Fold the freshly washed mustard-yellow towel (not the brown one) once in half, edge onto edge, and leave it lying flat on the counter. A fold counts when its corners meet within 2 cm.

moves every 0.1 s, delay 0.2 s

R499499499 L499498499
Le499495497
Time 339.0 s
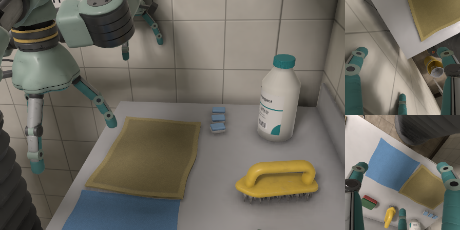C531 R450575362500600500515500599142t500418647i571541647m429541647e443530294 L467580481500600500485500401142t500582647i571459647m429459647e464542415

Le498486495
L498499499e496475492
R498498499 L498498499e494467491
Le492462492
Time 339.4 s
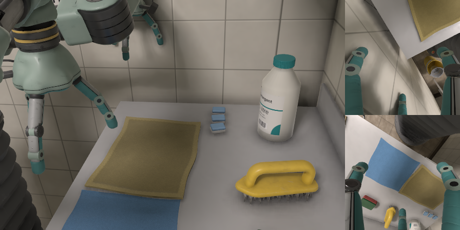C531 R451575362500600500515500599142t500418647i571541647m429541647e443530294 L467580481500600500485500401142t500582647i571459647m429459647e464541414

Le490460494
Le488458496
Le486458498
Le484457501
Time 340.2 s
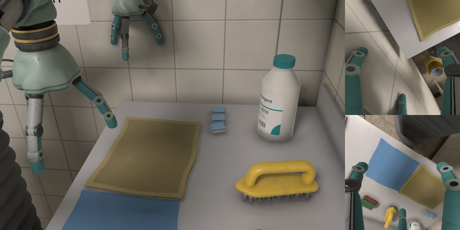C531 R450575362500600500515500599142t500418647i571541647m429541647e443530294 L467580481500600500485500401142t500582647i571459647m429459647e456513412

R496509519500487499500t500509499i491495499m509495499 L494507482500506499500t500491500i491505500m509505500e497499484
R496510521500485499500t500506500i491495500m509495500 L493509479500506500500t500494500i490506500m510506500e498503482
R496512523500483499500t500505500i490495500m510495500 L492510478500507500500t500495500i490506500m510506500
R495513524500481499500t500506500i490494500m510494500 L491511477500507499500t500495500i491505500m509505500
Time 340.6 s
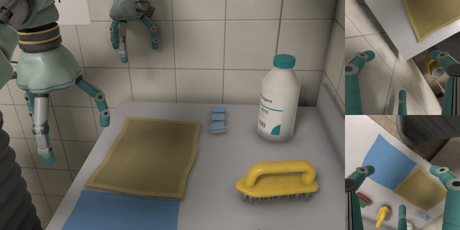C531 R450577367500600500504500600118t500432647i558533647m442533647e444530298 L466582477501600500481500402119t500568647i558466647m442466647e453507410

R495514524500480499500t500507500i490494500m510494500 L491511477500508499500t500493500i490506500m510506500
R495515524500479499500t500508500i490494500m510494500 L491513477500508499500t500492500i490506500m510506500e497502481
R495516524500478499500t500508500i490494500m510494500 L491514477500509499500t500492500i490506500m510506500e494496484
R495518524499477499500t500508500i490494500m510494500 L492515477500509499500t500492500i490506500m510506500e493494486
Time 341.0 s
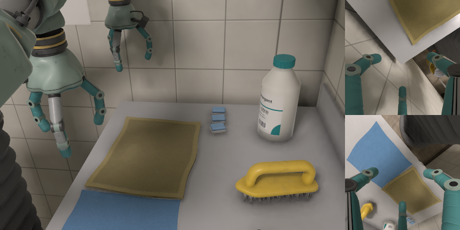C531 R449582375501600499482501598095t500440647i546527647m454527647e446532305 L464586470501600500472500404095t500560647i546473647m454473647e451508404

R495519523499476499500t500508500i490494500m510494500 L492515478500510499500t500492500i490506500m510506500
R496519522499476499500t500509500i495498500m505498500 L492516479500510499500t500491500i495503500m505503500
R496520521500475499500t500511500i496498500m504498500 L493517480500510499500t500490500i496502500m504502500
R496521519500475499500t500512500 L493518482500510499500t500488500
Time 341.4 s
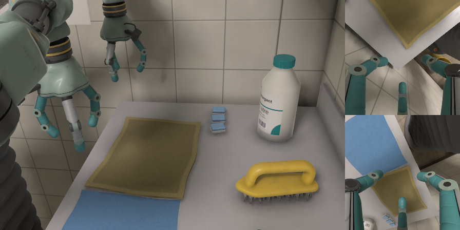C531 R448588383502600499457502590071t500450647i535520647m465520647e447534313 L461591463502600499462500407071t500550647i535480647m465480647e449506399

R496521517499475499500t500502500i494496499m506496499 L494518483500510498500t500498499i494503499m506503499
R497521515499476499500t500502500i499499500m501499500 L494518485500510498500t500498500i499501500m501501500
R496521513499476499500t500504499i496498499m504498499 L495518487500509498500t500497500e502508494
R497521511499477499500t500504500i502501500m498501500 L495518489500509499500i502499500m498499500e503508496
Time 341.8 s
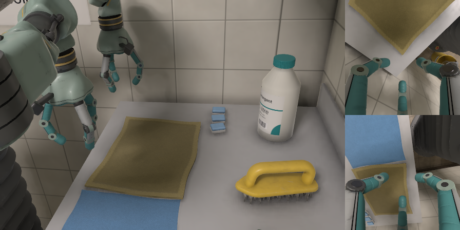C531 R447595390504600499433503574059t500459647i531518647m469518647e447537320 L459598457504600499452501412059t500541647i531482647m469482647e449508395

R497520509499477498500 L496518491500509499500
R498520507499479498500 L496517492501509499500
R498519505499479499500 L497516493501508499500
R498518504499481499500 L497515495501507499500
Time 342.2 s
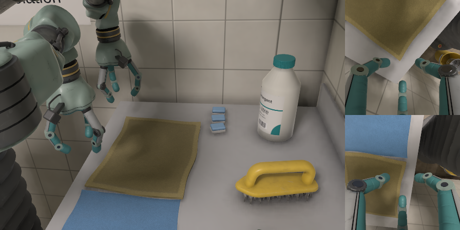C531 R447603394505600498416505554057t500463647i531518646m469518646e447539325 L458604453505600499443502418058t500537647i532482647m468482647e449511393

R498516502499482499500 L498514496500507499500
R498515502499484499500 L498513497500506499500
R498514501499486500500 L498512498500506499500
R499511500500489500500 L498509499500505499500
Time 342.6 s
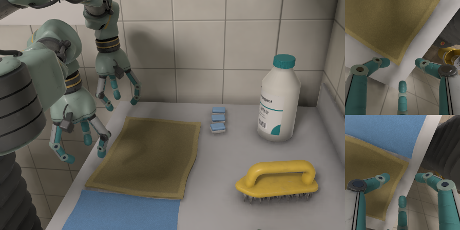C531 R447609395507600498406507534058t500463647i532518646m468518646e447542327 L458610452506600499436503423058t500537647i532482647m468482647e451514392

R499507499500493500500 L499505499
L499501499
hold
hold
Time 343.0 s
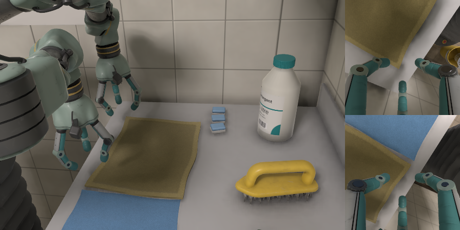C531 R447613396507600499403507523058t500463647i532518646m468518646e448544328 L458613452507600498432503426058t500537647i532482647m468482647e452516393

hold
hold
R498498499 L498498499
R498497499 L498497499
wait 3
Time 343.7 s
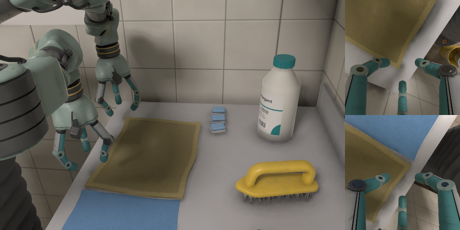C531 R446613396507600499403507522058t500463647i532518646m468518646e448544328 L458613452507600498432503427058t500537647i532482647m468482647e452517393

hold
R499506498 L500506498e502504501
R499514498 L501514498
R499521498 L502521498
R499522498 L503522498
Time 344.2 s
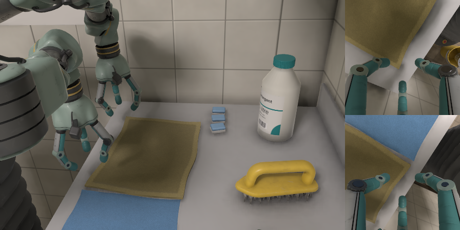C531 R446613396507600499403507522058t500463647i532518646m468518646e448544328 L458613452507600498432503427058t500537647i532482647m468482647e452516393

R499520498 L502520498
R499517499 L501517498
R499514499 L499514498
R498512499 L498511499
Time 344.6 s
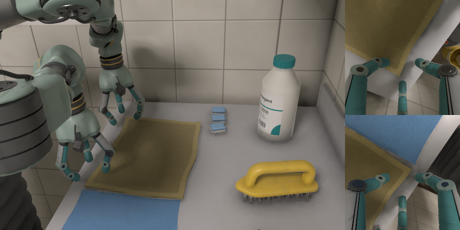C531 R447621395507600499403507522058t500463647i532518646m468518646e448549327 L459621451507600498432503427058t500537647i532482647m468482647e455522394

R498508499 L498507499
hold
hold
L499503500
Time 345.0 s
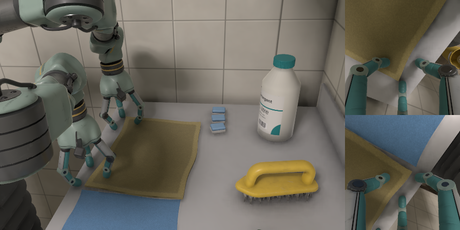C531 R446624395507600499403507522058t500463647i532518646m468518646e448551328 L459624451507600498432504427058t500537647i532481647m468481646e456526394

hold
Ri500502501m500502501 Lt500501500
R500503499t500505500i497499501m504499501 L500502500t500495500i496503500m503503501
R501502499 L501501499
R503501499t500506500 L503501499i496502500
R504502498t500506500i496498500m505498500 L503501498t500495500i495502500m504502500
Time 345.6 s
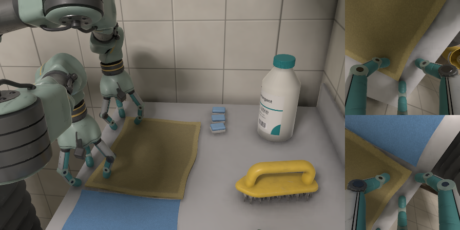C531 R446624395506600499403506522057t500463647i532518646m468518646e448552328 L459624451507600499432503427058t500536646i532482647m468481646e456526394

R505502497t500506500i496498500m504497500 L504501498t500495500i495502500m505502500
R504502497t500506500i496498500m504497500 L504501497t500495500i495502500m505501500
R504502497t500506499i496498500m504497500 L504501498t500495500i495502500m505501500
R504501498t500506499i497497500m504497500 L504501498t500495500i495502500m505501500
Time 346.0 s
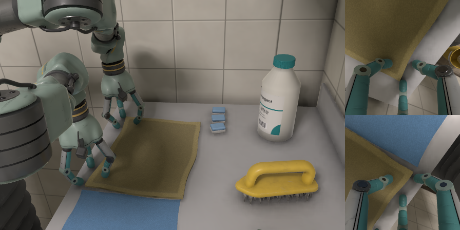C531 R447624395506600499403506522049t500470647i529517646m472517647e448552327 L460624451507600499432504427048t500530646i528484647m469484646e456527393

R504501498t500506500i497497501 L503501498t500496500i496502500m504501500
R504501498m503497500 L503501498t500496500i495503500m504501500
R504501498t500505500i497497500m503497500 L503501498t500496500m504501500
R504501498t500506499i497497500m503498500 L504501498t500496500i496503500m504501500
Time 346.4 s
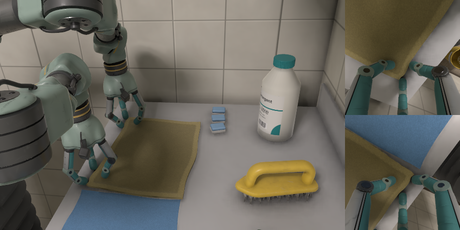C531 R449624395506600499403507522037t500477647i525515646m477514646e448551327 L461624450507600499432504427036t500523646i522487647m475486646e456527393

R504501498i497497500m504498500 L504501498t500496500i496503500m503501500
R504501498t500505500i497497500 L504500498t500496500i496502500m503502500e500501500
R504501498t500504500i497497500m503498500 L503500498t500496500i496502500m503502500
R504501498t500504500i497498500m503497500 L503500498t500496500i496502500
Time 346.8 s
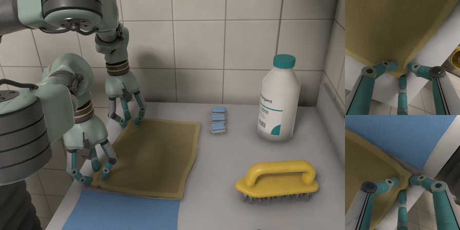C531 R450624395507600499403507522028t500482646i521513646m480512646e448551327 L463624450507600498432503427026t500519646i517490646m479488646e456527392

R504501498t500504500i497498500m503498500 L503500499t500496501i497502501m503501501
R504501498t500504500i497498500m503498500 L503500499t500496501i497502501m503501501
R503501498t500504501i497498501m503498501 L503500499t500496500i497502500m504502500
Rt500504500i497498500m503497500 L502501499t500494500i496503500m505503500
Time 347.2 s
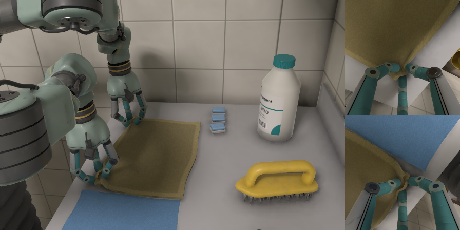C531 R452624394507600499403507522019t500488646i518511646m483510646e448551326 L464624450507600498432503427017t500514646i512492646m481490646e456527392

Rt500504500i496497500m504497500 Lt500494499i496503500m505503500
Rt500505500i496497500m505496500 Lt500499499i496503500m505503500
R500499498t500501500i496497500 L500499500i495504500m505503500
R500495498t500500499i495496499m506496499 L500494500t500499499i499501499m506503499
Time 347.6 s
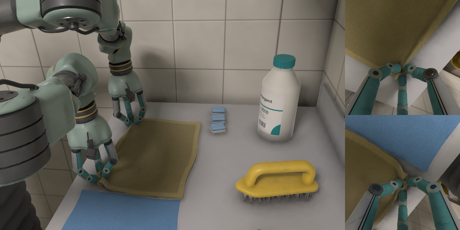C531 R452624394507600499403507522013t500491647i515509647m485510647e448551326 L465624449507600498432503427010t500511648i510494647m485492647e456527392

R501490498i494496499m507495499 L501489499m507503499
R503484497i494496499m507495498 L502484499t500498499m507503499
R504481497i494496499m507496499 L504481498m507504499
R505481497t500501500i494496499m507496499 L505481498m507504498
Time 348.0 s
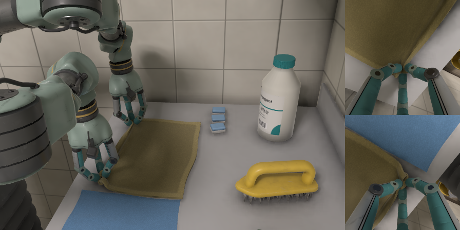C531 R453623394507600499403507522008t500491647i512508647m488507648e448550326 L465623450507600498432503427008t500513648i510495648m489494648e455526392

R505485498i493495499 L505484498m508505498e496490497
Ri492495498m504499498 Lt500496498i494501497m507504496e498494499
Ri495497498m506498498 Lt500491496i488505494m513507492
R499498499t500508496i489494493m512494493 Lt500486493i482508489m518511487
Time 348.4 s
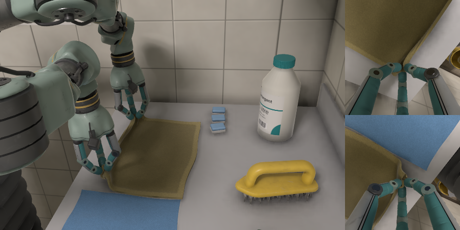C531 R455617393507600499403507522005t500489648i510506649m491504649e448546325 L467617449507600498432503427007t500513647i511496648m492495649e453522391

Rt500513493i483490488m519491489 Lt500486493i480509488m520512486
Rt500516491i478488485m523488485
hold
Ri479488486m522489486
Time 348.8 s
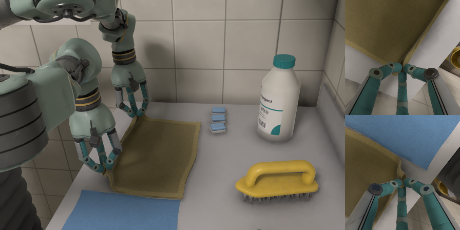C531 R455617393507600499403507522003t500490647i509505649m491504649e448546325 L468616449507600498432503427005t500511647i511496647m493495648e453521391

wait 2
R502495498 L502495499
R507489497 L506489498
R513484495 L512484496501500501500
R517483494500499501500 L516483495
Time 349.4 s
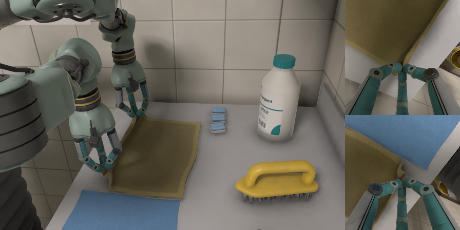C531 R455616393507600499403507522003t500490647i508505648m492503648e448545325 L468616449507600498432503427005t500511647i511496647m493495648e453521391

R521485493 L520485495
R523488493501500502500 L522488495500500501500e500500499
R526493492 L524493495500500501500e502504501
R527497491501500502500 L526497494500500502500e504508502
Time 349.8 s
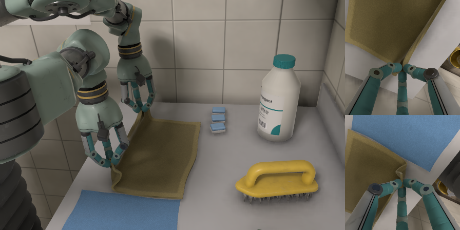C531 R461612392506600499403506522003t500490647i508505648m492503648e448542324 L473612448506600499432503427005t500511647i511496647m493495648e452519389

R528503491 L526503494e506514502
R528507491500500502500 L527506494501500502500e507518502
R528510491 L526510494e508520503
R527512491500500501500 L526512495501500501500
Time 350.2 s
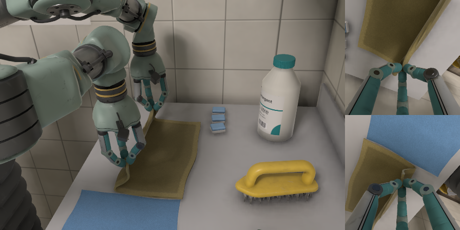C531 R470611389504600500402504522003t500490647i508505648m492503648e448542323 L481611446504600499432502427005t500511647i511496647m493495648e452521389

R525512491500500501500 L524511495500500501500
R523511492 L522510495500500501500
R520508493500500501500 L519508496
R517505494501500501500 L516505496501500501500
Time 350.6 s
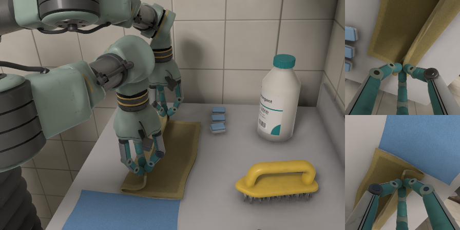C531 R479615387502600500402502522003t500490647i508505648m492503648e448545324 L491615444502600500432501427005t500511647i511496647m492495648e455527390

R512503495 L512503497
hold
hold
hold
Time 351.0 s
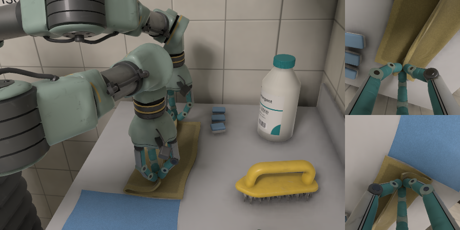C531 R486617385500600500402500522003t500490647i508505648m492503648e448547326 L497617443500600500432500427005t500511647i510496647m492496648e456531391

hold
R503498497 L501498500
R508498496 L503498499
R512498495 L505498499
R514499494 L506498498
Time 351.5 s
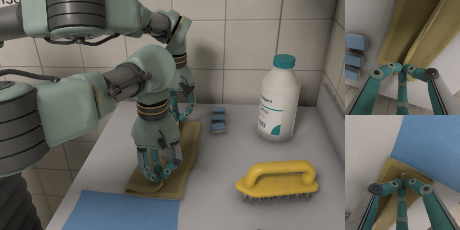C531 R486618385500600501402500522003t500490647i508505648m492503648e448548326 L497618443500600500432500427005t500511647i510496647m492496648e457532391

R514499494 L507498498
R513498494 L506498498
R508498496 L504498499
hold
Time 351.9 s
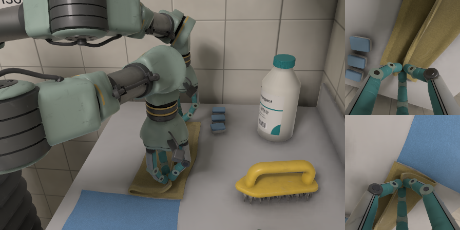C531 R492618383500600501402500522003t500490647i508505648m491503648e448548328 L500618442500600500432500427005t500511647i510496647m492496648e457533392

hold
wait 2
Ri480489486m521489486 Lt500487493i482508489m519511487
Rt500504496i491495492m510496492 Lt500497497i492502494m508505493
Rt500483500i512507498m488508498 Lt500517500i511491499m487492498
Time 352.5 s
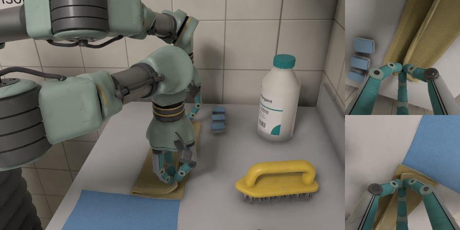C531 R494618383500600501402500521003t500490647i508505648m491503648e448548329 L501618442500600500432500427005t500511647i510496647m492496648e457533392

Rt500474500i527516499m473517499 Lt500527500i525483500m472484499
Rt500467500i531518499m470519499 Lt500531500i528481501m470482499
R498498499t500479500i522513500m478513500 Lt500519500i521487501m478487500
Rt500490500i510505500m491506500 Lt500508500i509495500m490494500
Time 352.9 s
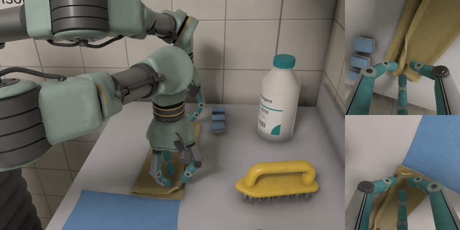C531 R494618382500600500402500522037t500472647i522513647m477513647e448548329 L501617442500600500432500427040t500530647i524487647m477487647e457533392

Lt500501500m497498500
hold
R500498499 L500498499
R501498498i499500500 L501498498
R504497498 L504497498
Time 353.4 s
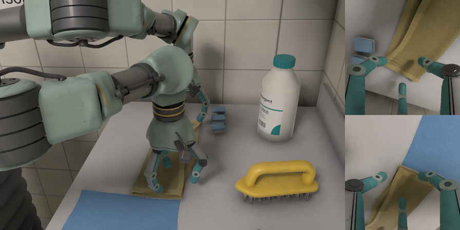C531 R494617382500600500402500522071t500457647i538521647m463522647e448548329 L501617442500600500432500427071t500543646i538478647m462478647e457533392

R505495497 L506495498
R506491497 L507491498e502498507
R505485497 L506485498
R503476497 L504476499
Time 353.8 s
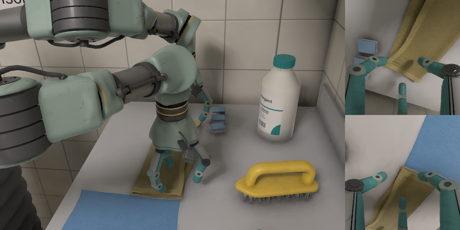C531 R496617382500600500402500522070t500457647i537522647m463522647e447548330 L503617442500600500432500427071t500543646i538478647m462478647e457534392

R500467495 L501467502
R495459491 L499458507
R492455487 L498454512
R489455483 L497454517e498474519
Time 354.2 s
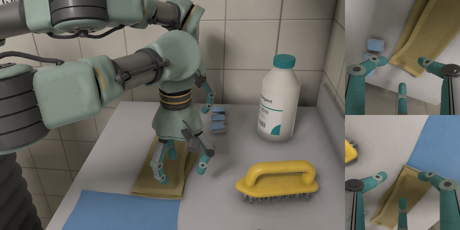C531 R498609381500600500402500522070t500457647i537521647m463522647e447544331 L505609442500600500432500427071t500543646i538478647m462478647e457530393

R488458481 L496457519
R488466482 L496466519
R490475485 L496475515
R493486490 L497485509
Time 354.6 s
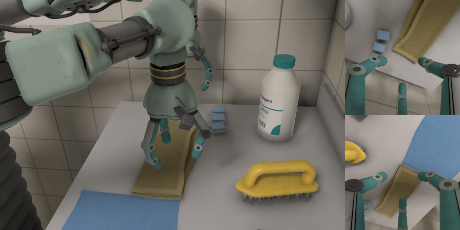C531 R495595376501600500402501522070t500457647i537521647m463522647e447534324 L504595448500600500432500427071t500543646i538478647m462478647e456521398

R496493494 L498492504
hold
hold
hold
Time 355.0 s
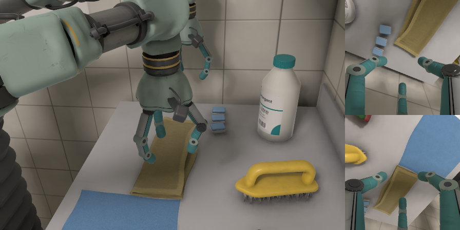C531 R493591373500600500402500522070t500457647i537521647m463522647e446530319 L504590451500600500432500427071t500543646i538478647m462478647e455517401

hold
hold
R497499499
hold
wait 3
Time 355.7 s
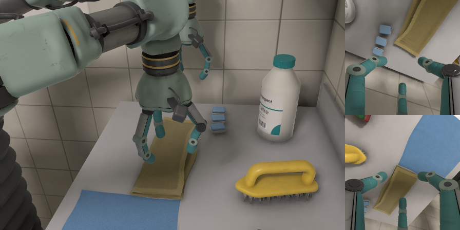C531 R493590373500600500402500522070t500457647i537521647m463522647e446530319 L504590451500600500432500427071t500543646i538478647m462478647e455517401

hold
hold
hold
hold
